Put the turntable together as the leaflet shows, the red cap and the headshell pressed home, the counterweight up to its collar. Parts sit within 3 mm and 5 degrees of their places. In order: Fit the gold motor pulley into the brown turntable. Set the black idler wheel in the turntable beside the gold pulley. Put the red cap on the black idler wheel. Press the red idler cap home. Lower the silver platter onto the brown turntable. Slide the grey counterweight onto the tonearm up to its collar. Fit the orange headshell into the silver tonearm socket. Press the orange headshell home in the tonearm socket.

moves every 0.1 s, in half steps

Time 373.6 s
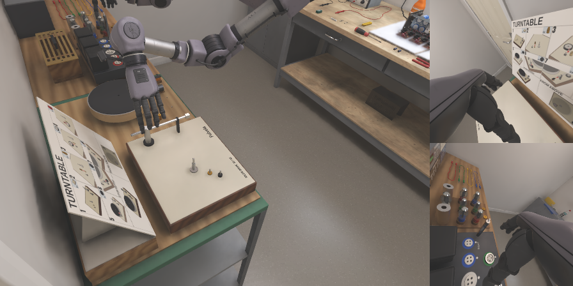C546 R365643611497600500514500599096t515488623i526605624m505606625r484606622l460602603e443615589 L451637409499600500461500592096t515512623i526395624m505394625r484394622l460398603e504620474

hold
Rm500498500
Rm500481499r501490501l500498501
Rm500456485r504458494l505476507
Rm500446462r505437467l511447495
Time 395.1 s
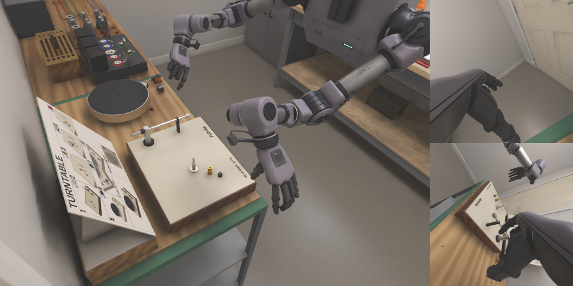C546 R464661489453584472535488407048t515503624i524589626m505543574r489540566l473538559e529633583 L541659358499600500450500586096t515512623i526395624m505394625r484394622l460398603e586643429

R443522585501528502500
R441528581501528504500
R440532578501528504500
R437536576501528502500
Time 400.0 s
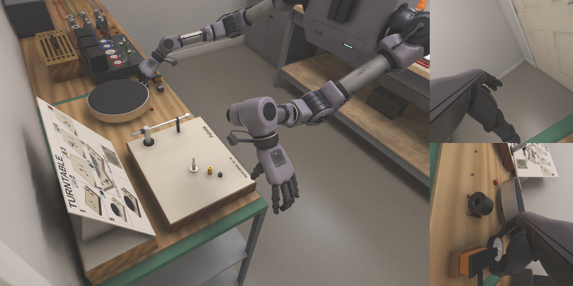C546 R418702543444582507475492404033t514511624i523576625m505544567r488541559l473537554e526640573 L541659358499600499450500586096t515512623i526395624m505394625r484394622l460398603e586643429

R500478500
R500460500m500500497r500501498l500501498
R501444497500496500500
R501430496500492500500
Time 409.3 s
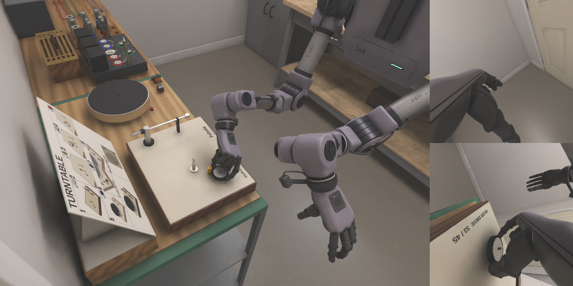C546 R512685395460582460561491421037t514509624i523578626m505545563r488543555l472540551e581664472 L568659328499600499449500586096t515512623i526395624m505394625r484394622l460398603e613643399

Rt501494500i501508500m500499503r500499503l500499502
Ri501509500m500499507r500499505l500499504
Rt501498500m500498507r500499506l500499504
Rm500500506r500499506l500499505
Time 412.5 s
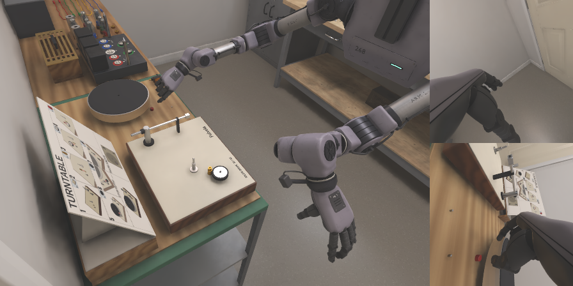C546 R447688497432573499481482403019t515523624i523570625m505544574r489540566l473538560e558640549 L568659328499600499449500586096t515512623i526395624m505394625r484394622l460398603e613643399

R473546507
R490532501500502500500
R498518501
hold
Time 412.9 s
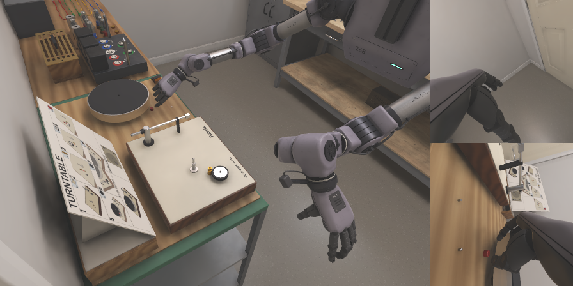C546 R444694497432573500480481404019t515523624i523570625m505544574r489540566l473538560e557644542 L568659328499600499449500586096t515512623i526395624m505394625r484394622l460398603e613643399

hold
R499500498
R499502498
R496506499
R492512501
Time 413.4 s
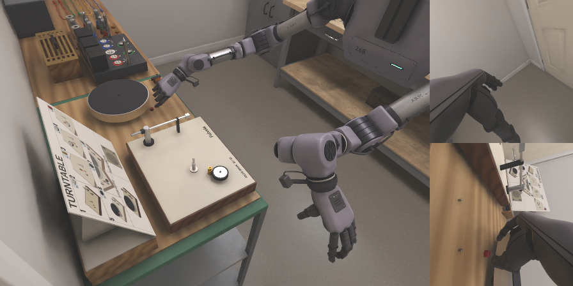C546 R444695497432573500480482404019t515523624i523570625m505544574r489540566l473538560e556644542 L568659328499600499449500586096t515512623i526395624m505394625r484394622l460398603e613643399

R481520500501502502500
R475528500
R475528500
R479524501t500502500i500499500
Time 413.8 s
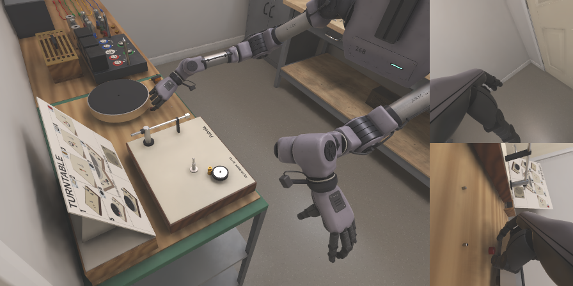C546 R440699497431573501479481404019t515523624i523570625m505544574r489540566l473538560e552645534 L568659328499600499449500586096t515512623i526395624m505394625r484394622l460398603e613643399

R484518501t500501500
R487514500t500505499i500496499m500500499r500500499l500500499
Rt500501500i500500501m500500499r500499500l500500499
Rt500499500i500501500m500500501r500500501l500501500
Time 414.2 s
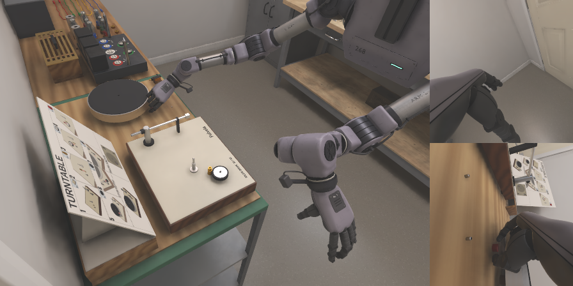C546 R437703498431573501479482404015t514526624i522567625m505544574r489540566l473538559e549644530 L568659328499600499449500586096t515512623i526395624m505394625r484394622l460398603e613643399

R500502500t501503500i500497500m500500499r500500499l500500499
Rt501508499i499491498m500500497r500500497l500500498
Rt502511498i499489497r500500497
Rt502507499i500495499m500500497r500500497l500500498
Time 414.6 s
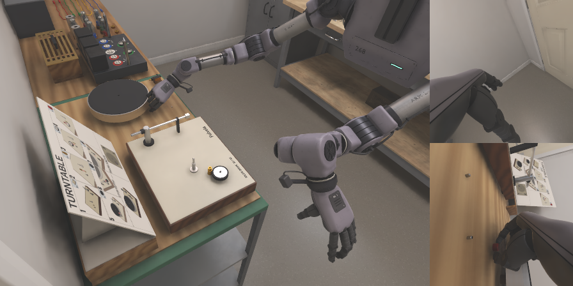C546 R437703498432573501479482404005t515532623i522560624m505544571r489540564l473538557e549644530 L568660328499600499449500586096t515512623i526395624m505394625r484394622l460398603e613643399

Rt501506499i500496499m500500497r500500497l500500498
Rt501502500i500498500m500500497r500500497l500500498
Rt500500501i500499500m500500497r500500497l500500498
Rt500501500m500500497r500501498l500501498
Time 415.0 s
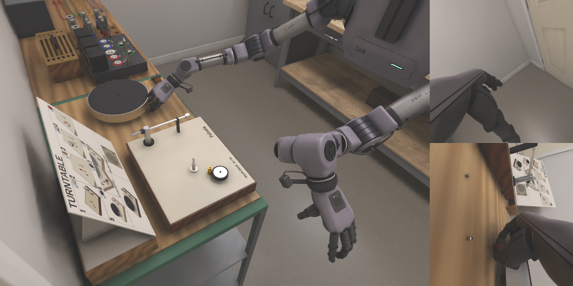C546 R437703497432573501479482404004t515533623i522561624m505544568r489540560l473538555e549644530 L568659328499600499449500586096t515512623i526395624m505394625r484394622l460398603e613643399

Ri500498500
Rr500501500
Rt500502500i500497500m500500501r500501500
R504494501i500496499
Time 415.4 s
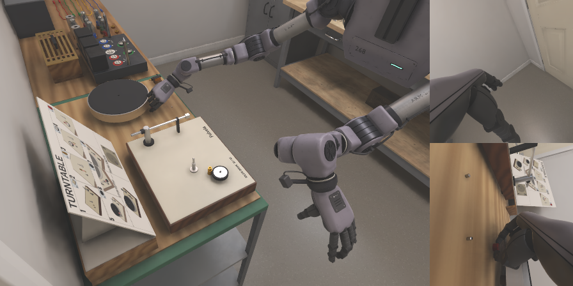C546 R437703498432573501479482404004t515533624i522561625m505544566r488541559l473539554e549644530 L568659328499600499449500586096t515512623i526395624m505394625r484394622l460398603e613643399

R509484501t501503500
R511472501t501505499i500496499
R509462497m500500499
R515448488500496500500i500495499
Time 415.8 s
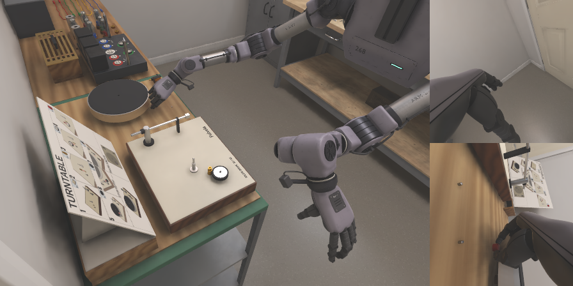C546 R439699498432573501479482404003t515533624i522560625m505544567r488542559l473539554e552644535 L568659328499600500449500586096t515512623i526395624m505394625r484394622l460398603e613643399

R521436476500494500500t501505499r500500499l500501499
R536436456500490500500t501506498i500494498m500501499
R549438434500484500500t501507498i500493498m500501498r500501499
R556442424500480500500t501508498i500492498r500501499l500500499
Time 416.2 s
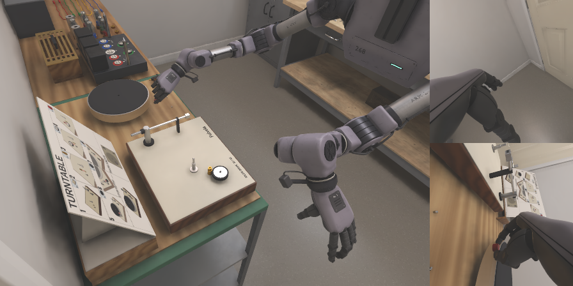C546 R446684488432573496486482403003t515534624i522559625m505545565r488542558l472540553e556643543 L568659328499600500449500586096t515512623i526395624m505394625r484394622l460398603e613643399

R557446419500478500500t501509498i499491497m500500498r500501498
R558450417500478500500t501510497i499490496l500501499
R559454419499480498500t502510497l500501499
R560458416499480498500t503511497i499489496
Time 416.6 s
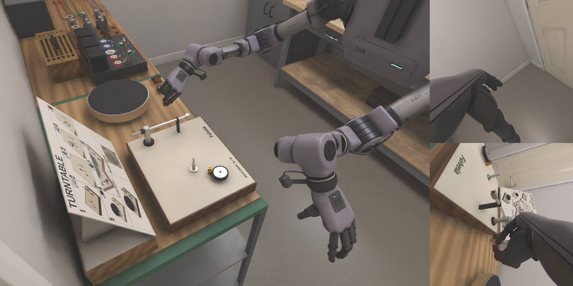C546 R459673470433573486501483402002t513534624i521559625m505545563r488543556l472540551e558644543 L568659328499600499449500586096t515512623i526395624m505394625r484394622l460398603e613643399

R558462417498478501500
R561466413498478501500
R563470411499478498500
R561480412499478498500
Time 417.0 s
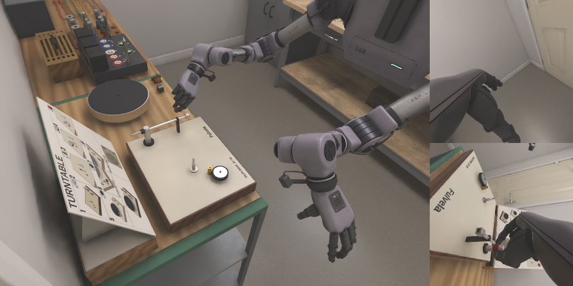C546 R472665451436573476516482403002t514534624i521559625m505545563r488543556l472540551e559651534 L568659328499600499449500586096t515512623i526395624m505394625r484394622l460398603e613643399

R563486411500478500500
R564492410500478500500
R564498410499478498500
R564506408499478498500
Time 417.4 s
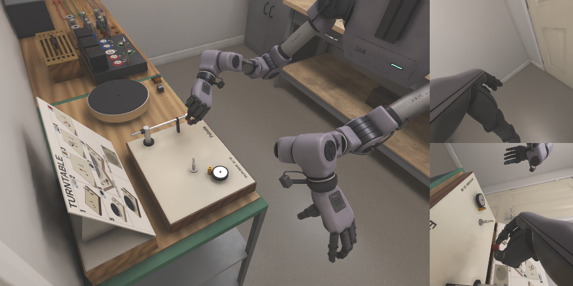C546 R486663432441573466532482407002t514534624i521559625m505545563r488543556l472540551e564660516 L568659328499600499449500586096t515512623i526395624m505394625r484394622l460398603e613643399

R566512408500478500500
R566518408500480500500
R563520411500480500500
R560524416499480498500
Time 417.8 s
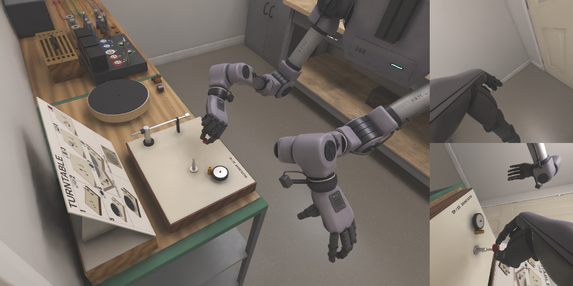C546 R498666415446573458544482412002t514534624i521559625m505545563r488543556l472540551e574666493 L568659328499600499449500586096t515512623i526395624m505394625r484394622l460398603e613643399

R556528422499482498500
R546530436500486500500
R536532450500488500500
R522530471
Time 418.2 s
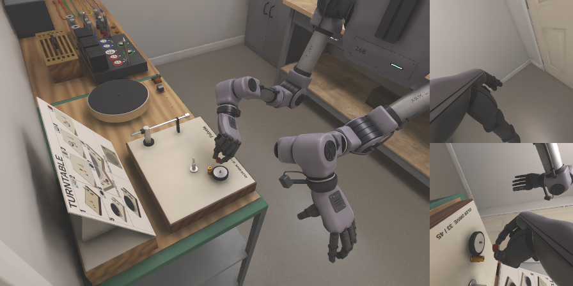C546 R510673398452573451555482419002t514534624i521559625m505545563r488543556l472540551e582666479 L568659328499600499449500586096t515512623i526395624m505394625r484394622l460398603e613643399

R511526488500496500500
R503516497
hold
hold
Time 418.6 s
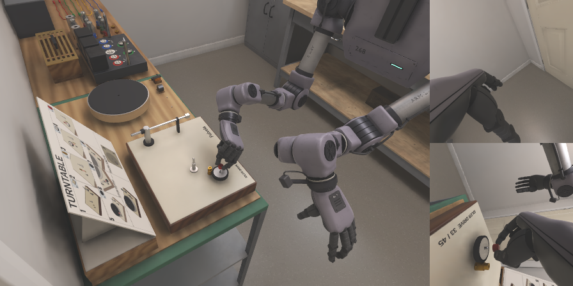C546 R512677396453573451557482420002t514534624i521559625m505545563r488543556l472540551e584667478 L568659328499600499449500586096t515512623i526395624m505394625r484394622l460398603e613643399

hold
R498504501499500498500
R498508501497500497500
R500512500495502498500t504511497
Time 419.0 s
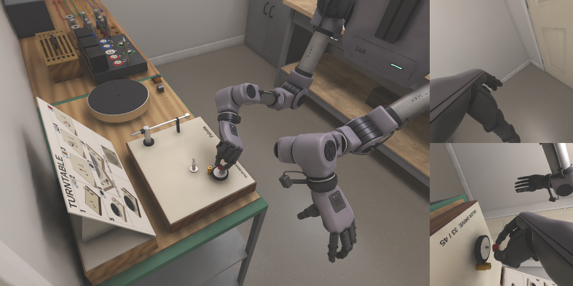C546 R511678396454573450556480420002t514534624i521559625m505545563r488543556l472540551e583667479 L568659328499600499449500586096t515512623i526395624m505394625r484394622l460398603e613643399

R500514500493502498500
R502514499496500499500
R500512500
R500512500
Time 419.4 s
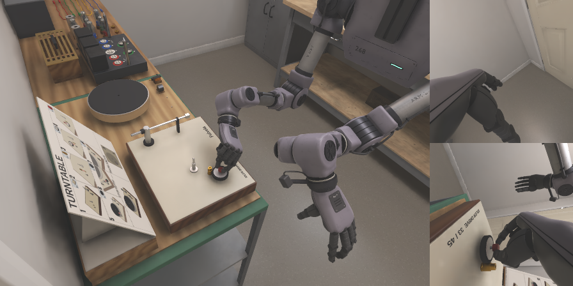C546 R512681396454572448556478420003t515534624i521559625m505545563r488543556l472540551e584667481 L568659328499600499449500586096t515512623i526395624m505394625r484394622l460398603e613643399

R500512500
hold
R500502500
hold
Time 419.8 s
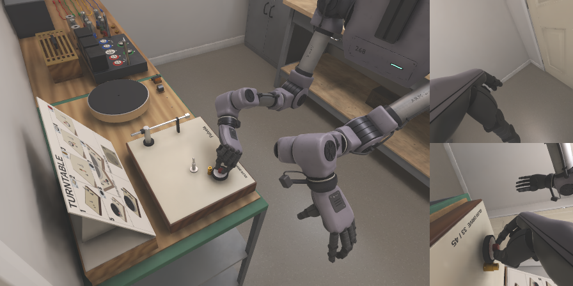C546 R512682396454572448556478420003t515534624i521559625m505545563r488543556l472540551e584667481 L568659328499600499449500586096t515512623i526395624m505394625r484394622l460398603e613643399

hold
Rt501506498i499494498
Rt501500500i500499500
Rt500499500i500501500
hold
Rt500499500i500501500
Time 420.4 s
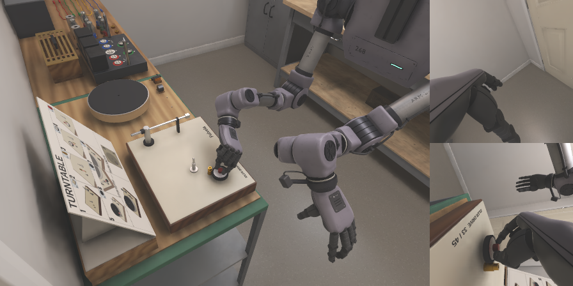C546 R512682396454572448556478420005t515532624i522561625m505545563r488543556l472540551e584667481 L568659328499600499449500586096t515512623i526395624m505394625r484394622l460398603e613643399

Ri500501500
Rt501495500i501505500m500500501
Rt501493500i501506500m500499505r500498505l500498504
Rm500498507r500499505l501497505
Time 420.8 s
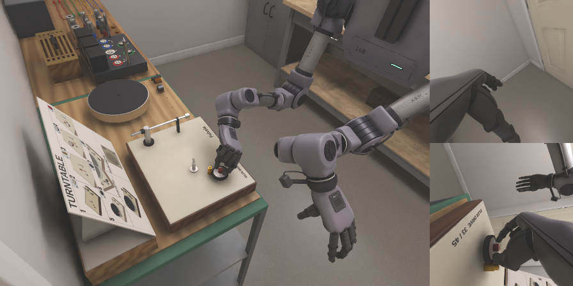C546 R512682396454572448556478420012t515527624i522566625m505544566r488541559l473539553e584667481 L568659328499600499449500586096t515512623i526395624m505394625r484394622l460398603e613643399

Rt500496500m500499507r500499505l501498506
Rm500500506r500499505l500499504
Rr500499505l500500503
R500500500501500497500
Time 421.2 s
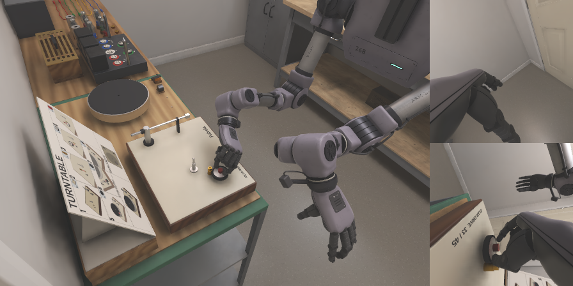C546 R512682396454572448556478420015t515525624i522567625m505543573r489540565l473537559e584667481 L568659328499600499449500586096t515512623i526395624m505394625r484394622l460398603e613643399

R500498500502500495500
R498494501506500492500t500501500
R497488499510500486500
R495486498514500480500m500500501
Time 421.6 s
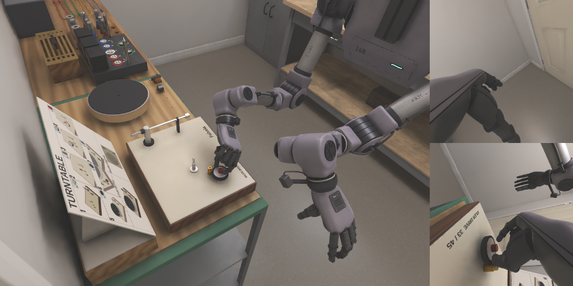C546 R512680396460578452554478419015t515526624i522567625m505543574r489540566l473538559e582666479 L568659328499600499449500586096t515512623i526395624m505394625r484394622l460398603e613643399

R495484498519500475500
R494484500522500471500
R492486501521500469500
R490490501521500469500
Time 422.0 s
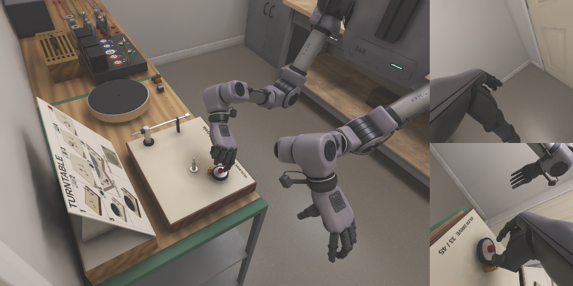C546 R511678396478591465549479416014t515526624i522567625m505543575r489540566l473538559e573661473 L568659328499600499449500586096t515512623i526395624m505394625r484394622l460398603e613643399

R489494504522500471500
R487496505522500471500
R485500505521500469500
R486500507518500473500
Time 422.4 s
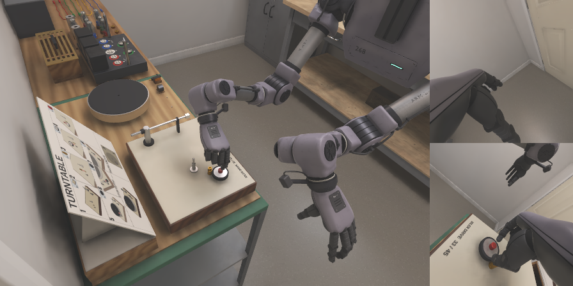C546 R509678398499598480545483413014t515526624i522567625m505543575r489540566l473538559e563654469 L568659328499600499449500586096t515512623i526395624m505394625r484394622l460398603e613643399

R487500506516500478500
R491502505513500483500
R494502502509500489500
R496502501504500494500
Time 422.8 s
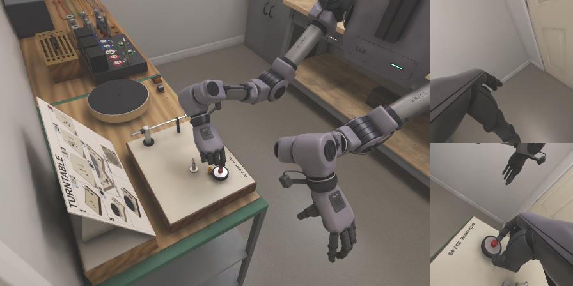C546 R507678399510599488544485411014t515526624i522567625m505543575r489540566l473538559e557648466 L568659328499600499449500586096t515512623i526395624m505394625r484394622l460398603e613643399

hold
hold
hold
R500506500
R500512500
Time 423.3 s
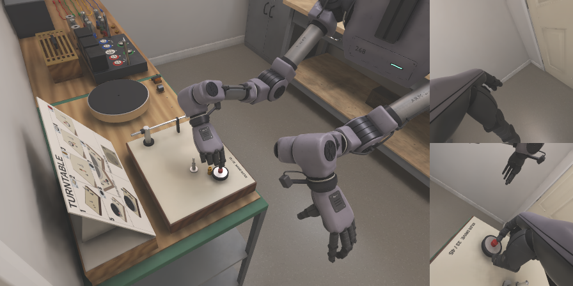C546 R507679399511599489543485411014t515526624i522567625m505543575r489540566l473538559e556647466 L568659328499600499449500586096t515512623i526395624m505394625r484394622l460398603e613643399

R501516502
R499516503
R499518504
R498522507
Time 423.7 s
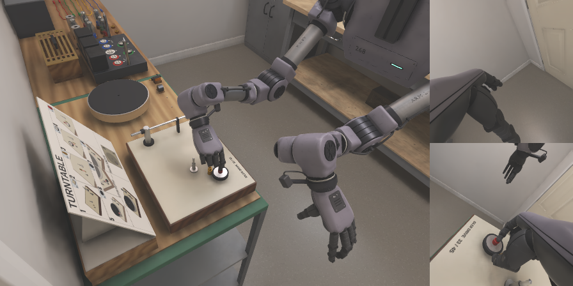C546 R507680399511599488544484411015t515526624i522568625m505543575r489540566l473538559e556647466 L568659328499600499449500586096t515512623i526395624m505394625r484394622l460398603e613643399

R499528509
R499532509
R499538509
R499540509
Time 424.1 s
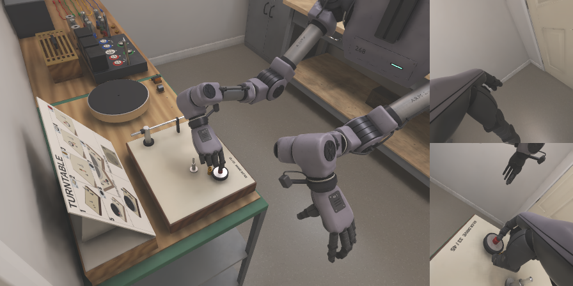C546 R507681400512598486544482412016t515526624i523571625m505543575r489540566l473538559e556647467 L568659328499600499449500586096t515512623i526395624m505394625r484394622l460398603e613643399

R501540510i500495501
hold
R504532507i499492501
R507524502
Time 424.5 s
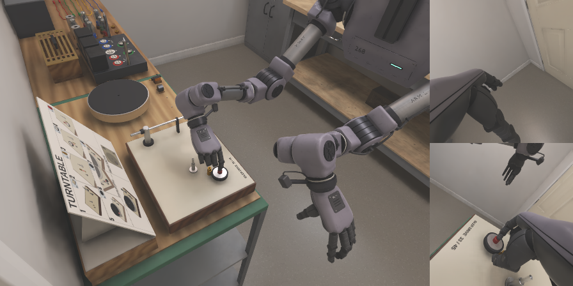C546 R506681400513598485544481412017t515526624i523572626m505543575r489540566l473538559e555647468 L568659328499600499449500586096t515512623i526395624m505394625r484394622l460398603e613643399

R510512499i499491500
R509500497i499491499
R508492499
R504486501
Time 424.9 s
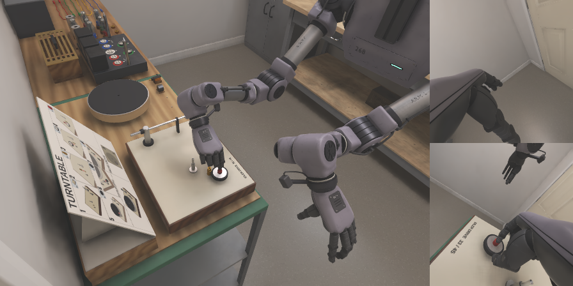C546 R507680399512599488543484411013t515526624i522564626m505543575r489540566l473538559e556648466 L568659328499600499449500586096t515512623i526395624m505394625r484394622l460398603e613643399

Ri500503500
R499494498i501505500
hold
Rt500499500
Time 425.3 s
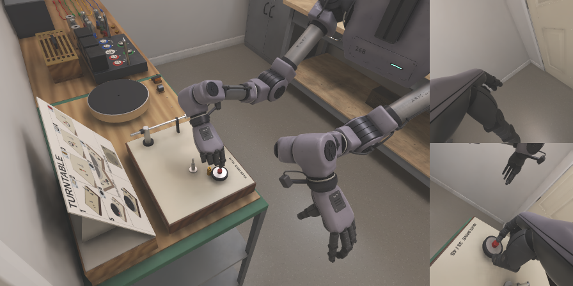C546 R508678399511599489543485411014t515526624i522567626m505543575r489540566l473538559e556647466 L568659328499600499449500586096t515512623i526395624m505394625r484394622l460398603e613643399

R500502500i500501500
R499506498
R497512497
R497514499
